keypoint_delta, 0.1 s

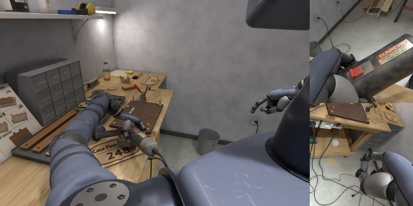R 437 311 538, 0 100 0, -55 0 84, 0, tips 33 78 94, 29 110 121, 5 40 64, -10 38 59, -22 37 54. L -67 499 631, 20 89 -40, -89 0 -45, 48, tips 17 -13 124, 19 -77 125, 3 -74 125, -13 -77 121, -28 -91 108. Base. Camera 586, 2 45 90, 100 -4 0

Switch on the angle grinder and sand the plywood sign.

R502500498499500500499500500t500500500i500500500r500500500l500500500 L477494485513500506486500492t501467492i501519496m501508498r500504499l500502501 B500500500
